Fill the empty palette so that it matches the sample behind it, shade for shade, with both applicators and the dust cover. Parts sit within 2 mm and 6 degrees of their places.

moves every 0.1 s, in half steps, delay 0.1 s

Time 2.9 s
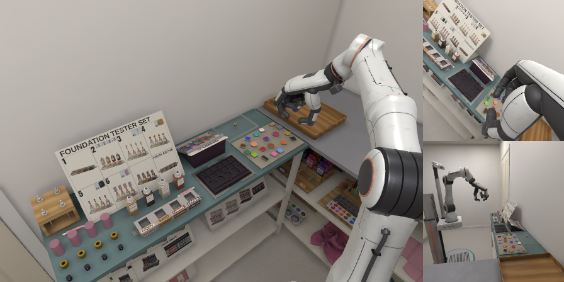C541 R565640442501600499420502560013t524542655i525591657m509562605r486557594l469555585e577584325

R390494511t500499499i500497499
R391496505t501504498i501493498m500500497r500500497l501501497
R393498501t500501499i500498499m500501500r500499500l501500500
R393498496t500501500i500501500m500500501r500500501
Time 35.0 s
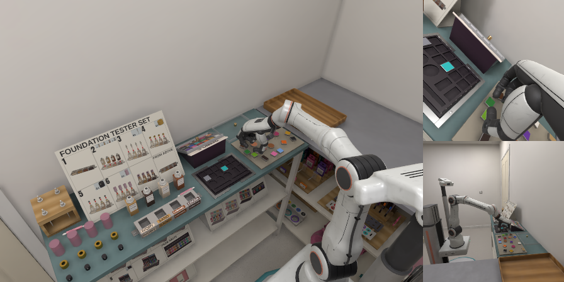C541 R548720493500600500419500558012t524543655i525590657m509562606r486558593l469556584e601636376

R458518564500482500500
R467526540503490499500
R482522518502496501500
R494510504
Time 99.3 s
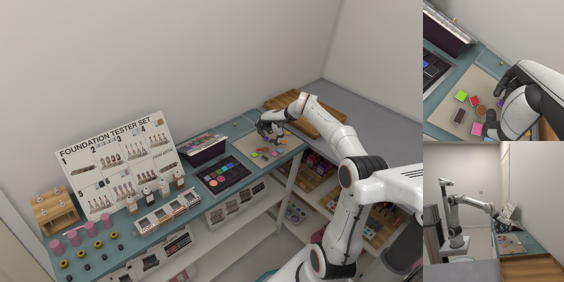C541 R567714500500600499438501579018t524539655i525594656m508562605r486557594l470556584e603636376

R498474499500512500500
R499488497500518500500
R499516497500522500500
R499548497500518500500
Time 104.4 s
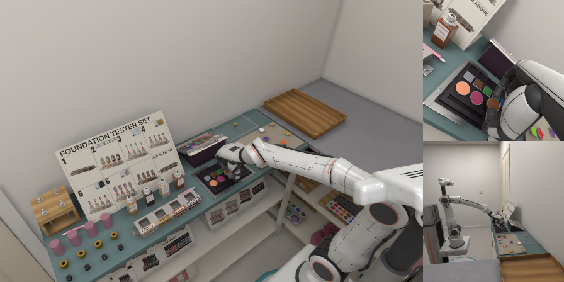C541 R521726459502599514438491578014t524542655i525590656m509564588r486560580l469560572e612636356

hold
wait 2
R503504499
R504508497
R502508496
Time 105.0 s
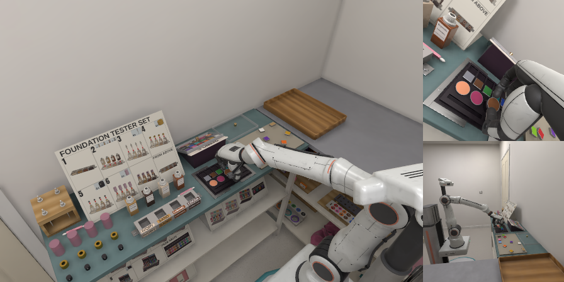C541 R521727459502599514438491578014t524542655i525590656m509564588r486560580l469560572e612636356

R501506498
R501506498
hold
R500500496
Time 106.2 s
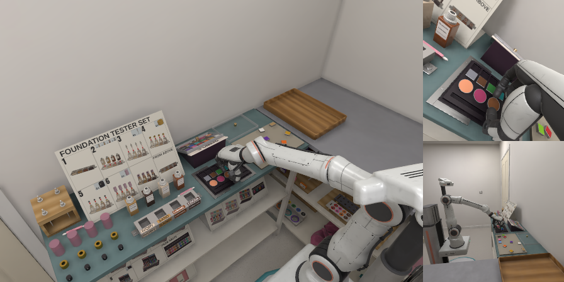C541 R521729458501600506438495579014t524542655i524591657m509564588r486560580l469560572e610635357

Rt501504498i501496498
R500498500t500501500i500499500
Rt500499500i500501500
Rt500498500i500502500
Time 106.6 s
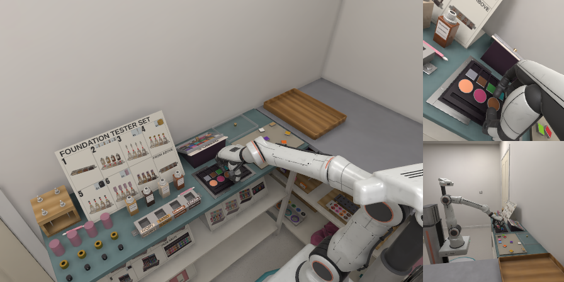C541 R521729458501600506438495579014t524542655i524591657m509564588r486560580l469560572e610635357

Rt500497500i500503500
Rm500499503r500499502l500499502
hold
hold
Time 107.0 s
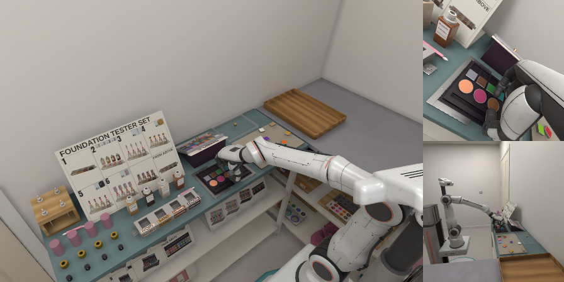C541 R521729458501600506438495579017t524540655i524593657m509563590r486560581l468559573e610635357

R506492505500502500500
R514474518500510500500
R525464535500518500500m500499505r500499503l501498503
R538468554498526499500m500500508r500500505l501499504
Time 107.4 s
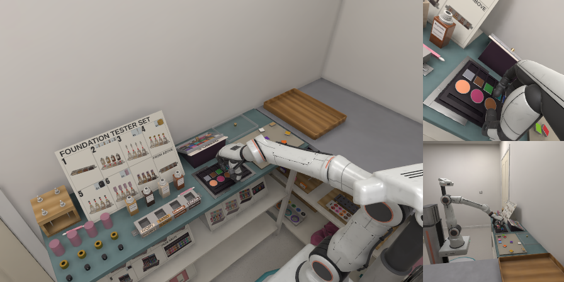C541 R523726461501600506443495582018t524540655i524594657m509563591r486559582l468559574e610635357

R545478567498534499500m500499510r500499505l501497507
R548484570500536500500m500500508l501499506
R550490571500536500500m500500506r500500503l501499505
R550494571501536498500r500500503
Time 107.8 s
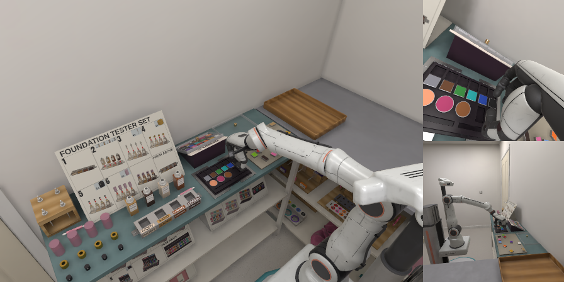C541 R531722473502600504461497592017t524539655i524594657m509562602r486558587l469556581e607635360

R549496573501536498500l500500502
R549496573501536498500r500500503
R550498571501536498500r500500503
R550500571501536498500l501500501
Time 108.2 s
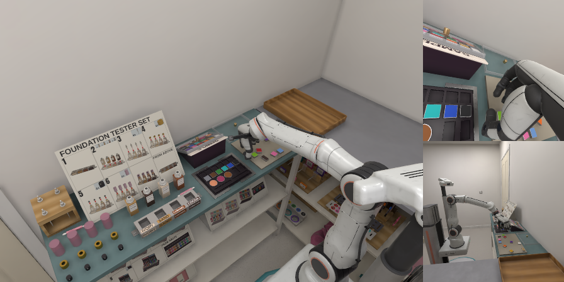C541 R542721489502600502488498599018t524539655i524594657m509562605r486558590l469556584e602635369

R552500572503536499500r500499502
R548500570503536499500
R550498571501536498500
R549500573500536500500
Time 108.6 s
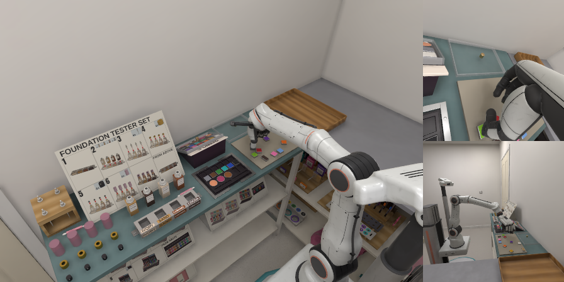C541 R553721506502600501518499598018t524539655i524594657m509562605r486557593l470556585e595638383

R550500571502536501500
R551500569503536499500
R550500571501536498500
R550500571501536498500
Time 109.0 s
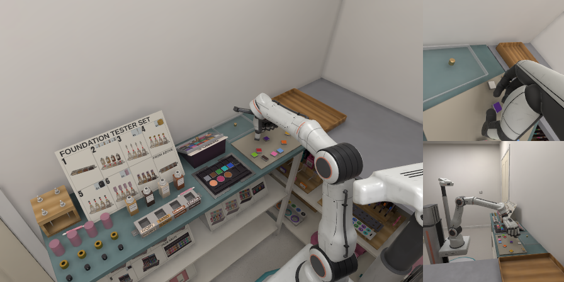C541 R564721522501600500544500590018t524539655i524594657m509562605r486557594l470556585e591643397

R550502571500536500500
R548504570502536501500
R550508571503536499500
R549510568503534499500
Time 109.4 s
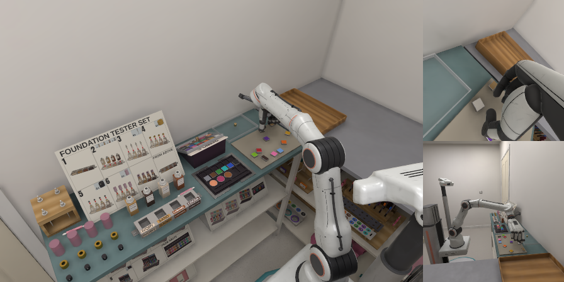C541 R573721536500600499564501576018t524539655i524594657m509562605r486557594l470556585e589650410

R543514559500530500500
R531520542500522500500
R519520525503514499500
R508510511
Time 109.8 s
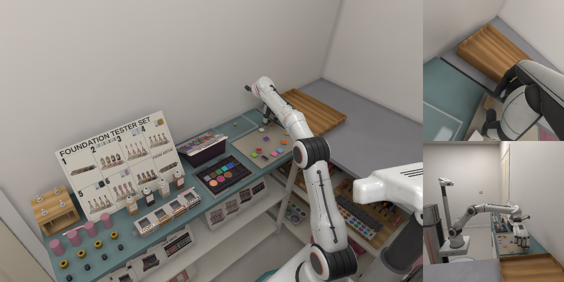C541 R582725548499600498580502560018t524539655i524594657m509562605r486557594l470556585e587662426

R502500501501502498500
hold
hold
R501500498
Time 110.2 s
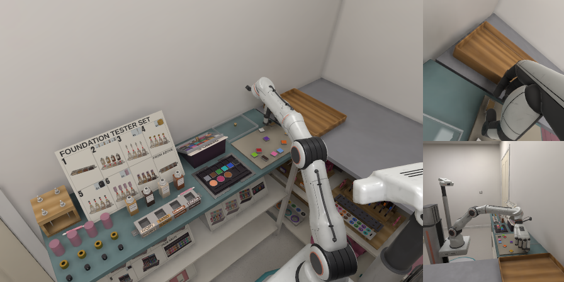C541 R583726550500600499582501558018t524539655i524594657m509562605r486557594l470556585e587665428

R499504497
R499508497
R499510497
R501510498
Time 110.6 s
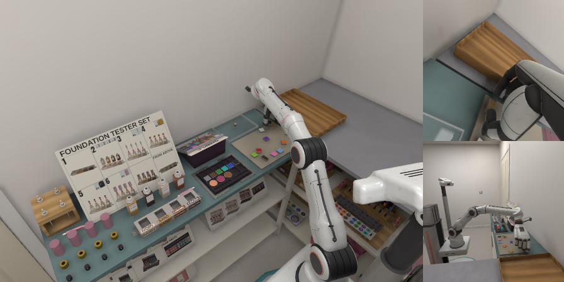C541 R583728550500600499582500558018t524539655i524594657m509562605r486557594l470556585e587665428

R501506498
R501502498
hold
hold
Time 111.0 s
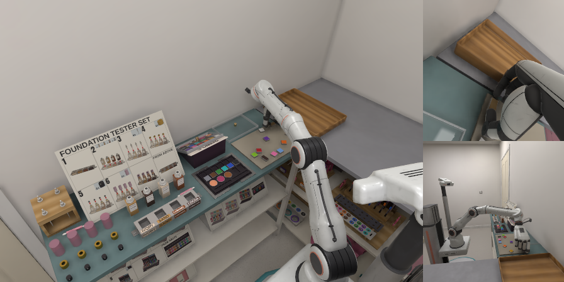C541 R583729550500600499582500558018t524539655i524594657m509562605r486557594l470556585e587665428

hold
hold
R500496496
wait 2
R499498497
hold
Rt500502500i500498500
Rt500505500i500495500
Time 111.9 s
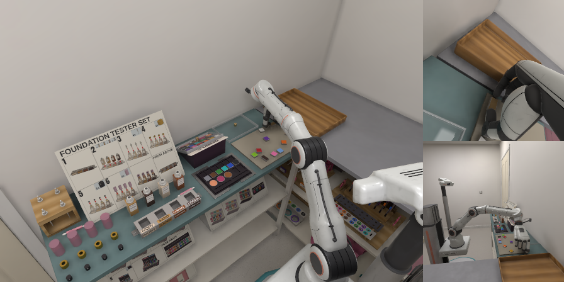C541 R582729550500600499582500558017t524540655i524594657m509562605r486557594l470556585e587664427

hold
Ri500495500
Rt500499499i500498499
Rt501502498i501495498m500500498r500500498l500500498
Rt501506497i501493496m500500495r500500496l501500496
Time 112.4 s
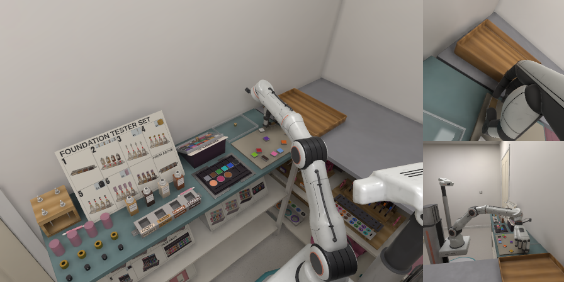C541 R582729550500600499582500558013t524542655i524591657m509562605r486557594l470556585e587664427

Rt501507497
Rt501509497i502492497m500500495r500500496l501501496
R495482488500496500500m500500496r499500496l501501496
R487462476501488498500i501492497m500500496r499500496
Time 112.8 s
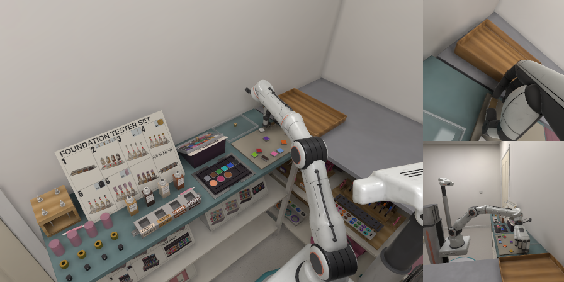C541 R582729550500600499582500558014t524541655i525590657m509562600r486557589l470556581e587664427

R474456458501478498500m500500496r500501496l500501497
R464466442501470498500m500500496r500501496l500500497
R458476435501466498500m500500496r500501496l500501497
R458482435499464497500m500500496r499501496l500501497
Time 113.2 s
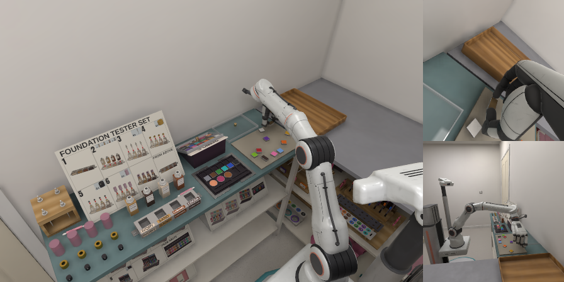C541 R576721540502600500569499572014t525541655i525590657m509562594r486558584l470557576e588651412

R459488433499464497500
R459492433501464498500m500501497r500502498l500501498
R459494433501466498500
R457494432499464497500
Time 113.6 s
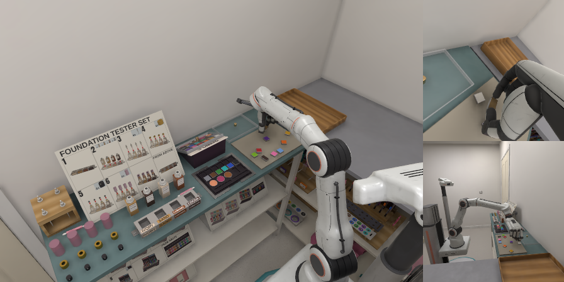C541 R569720527504600501550497587014t525541655i525590657m509563590r486559580l469559573e591644399

R459496433499464497500m500501500r499502499
R461496434500466500500
R461498434500464500500
R459498433501464498500
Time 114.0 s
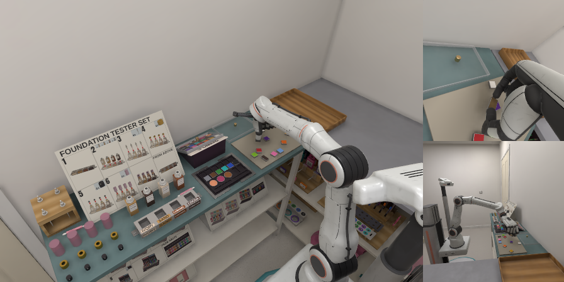C541 R560719513506600503525495597015t525541655i525590657m509564589r486561579l469559572e595638385

R460498436500466500500
R460498436500464500500
R459498433500464500500
R459498433500464500500
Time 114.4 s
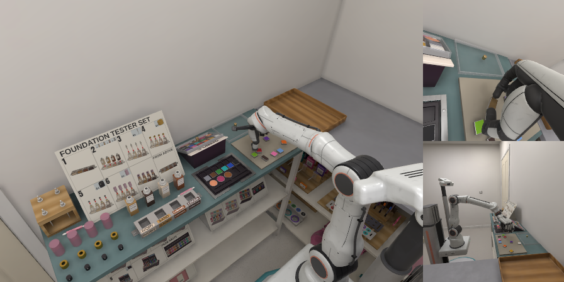C541 R550719497507599507494493600015t525541655i525590657m509564589r485561579l469559572e601635370

R461500434500464500500
R460500436502464501500
R460502436502464501500
R460506436500464500500
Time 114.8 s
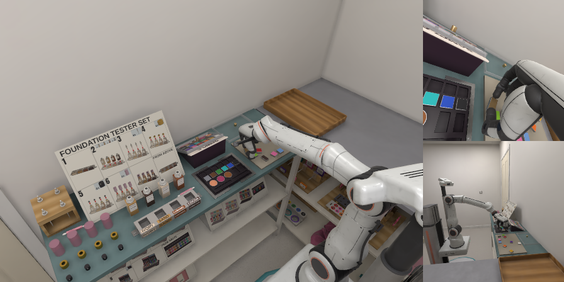C541 R542720484506599510470492595015t525541655i525590657m509564589r485561579l469559572e606635362

R462510437500466500500
R462514437499466502500
R469520449499472502500
R477526464499480502500
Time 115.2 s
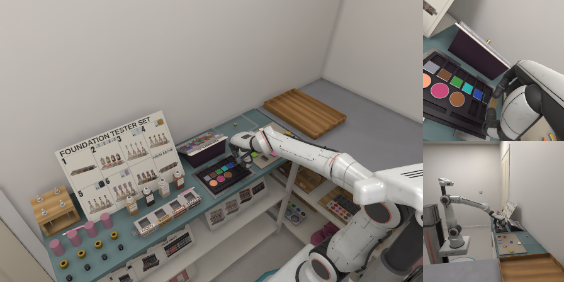C541 R533722470504599514446491584015t525541655i525590657m509564589r485561579l469559572e611636355

R488520483499490502500
hold
hold
R500498500496500503500
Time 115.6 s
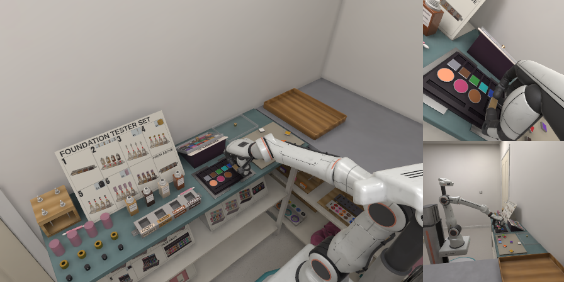C541 R530726466503599515438490578015t525541655i525590657m509564589r485561579l469559572e612636354

hold
hold
R502500501
hold
hold
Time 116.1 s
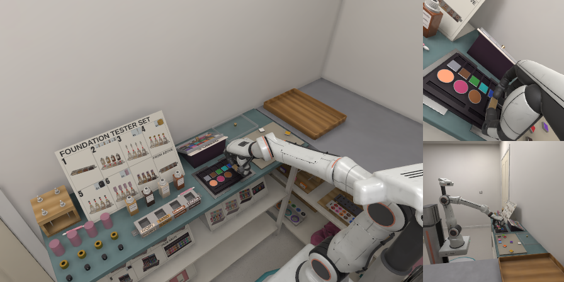C541 R530726466502599513438491578015t525541655i525590657m509564589r485561579l469559572e611636354

R502504501
R502508501
R502510501501500498500
R501506498
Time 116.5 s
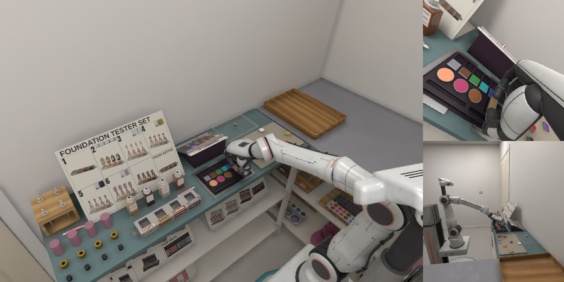C541 R530727466502599513438491578015t525541655i525590657m509564589r485561579l469559572e611636354

hold
R500500496
R500502496
R502502496497500501500t500508497
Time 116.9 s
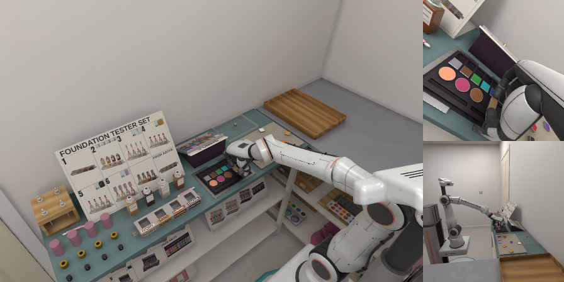C541 R530728465502599514438491578015t524541655i525590657m509564589r485561579l469559572e611636354

R502502501490500502500
R501504503486500502500
R501504503490500502500
hold
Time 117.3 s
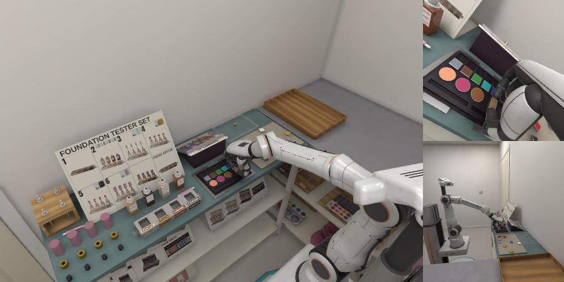C541 R530729465501600506438496578015t524541655i524590657m509564589r485561579l469559572e609635357

hold
Rt500507498i501493497
Rt500503499i500497499
Rt500499500i500501500
hold
Rt500497500i500502500
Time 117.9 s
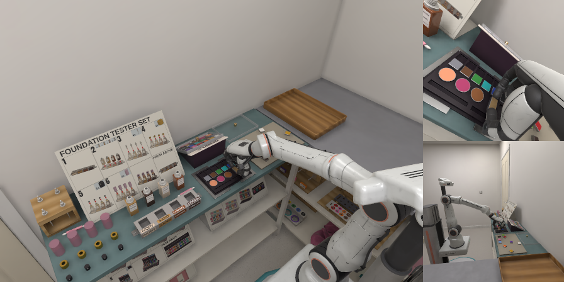C541 R530729465501600506438496579015t524541655i524590657m509564589r485561579l469559572e609635357

R502498501t500497500i500503500
Rt500498500m500500501r500500501l500500501
Rm500499507r500499502l500500504
Rm500497511r500497509l500499505
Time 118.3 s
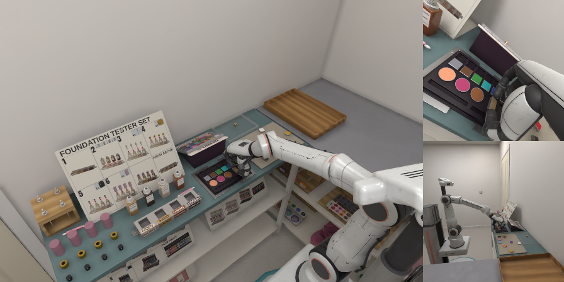C541 R530729465501600506438496579019t524539655i524594657m509564590r486561580l468559573e609635357

R505486507500506500500t501501500m500498511r500498506l501497508
R514470516500516500500m500500508r501496506l501498505
R522466528500526500500m500500505r500498505
R527474536498532499500i500500499l501500502
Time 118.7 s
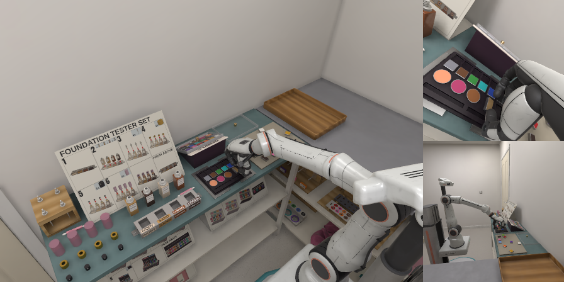C541 R532725468501600506445496583018t524539655i524594657m509562603r486557588l469557581e609635356

R532482540498536499500m499500502r500500503l501500502
R533486543500538500500r500501502l500500502
R531490542500538500500r500501502l500499502
R531494542501538498500r500501502
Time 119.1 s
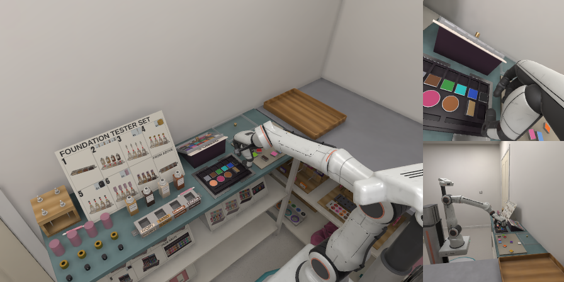C541 R538721475502600504466497594017t524539655i524594656m509562605r486556592l469557583e608635359

R533496543501538498500l501499501
R533494543501538498500l501500501
R531496542500536500500
R532498540500536500500
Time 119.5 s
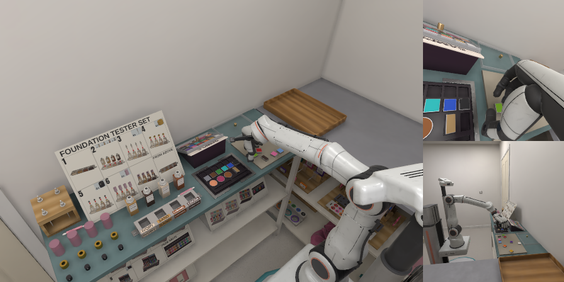C541 R545720485502600502498498600017t524539655i525594656m508562605r486557594l470556584e603635366

R533500541501538498500
R533500543501538498500
R533500543500538500500
R533500541500538500500
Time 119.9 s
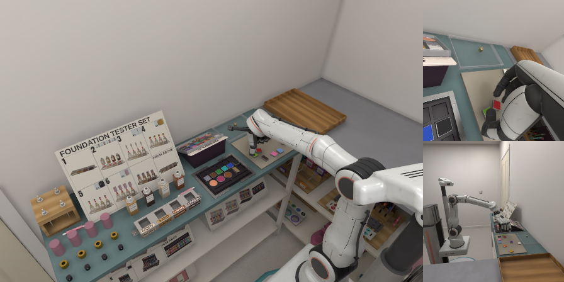C541 R552720495502600501526498597017t524539655i525594656m508562605r486557594l470556585e598636375

R533500541500538500500
R531502542500538500500
R531502542499538497500
R533504541499538497500
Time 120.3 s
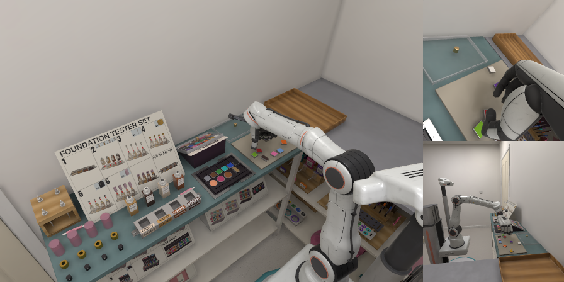C541 R558720503501600500549499587017t524539655i525594656m508562605r486557594l470556585e595637382

R533504541500536500500
R533506541502536501500
R532508540500536500500
R532512540500536500500
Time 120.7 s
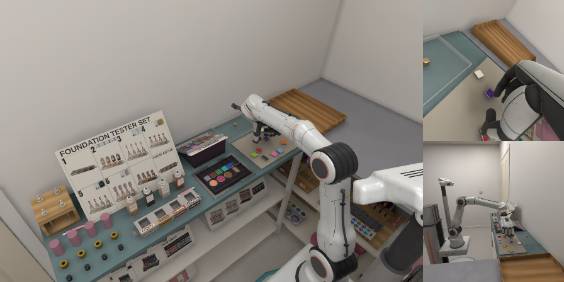C541 R566721513500600500574500567017t524539655i525594656m508562605r486557594l470556585e589643397

R526518533500530500500
R521522521500522500500
R511514510501512498500
R504504502
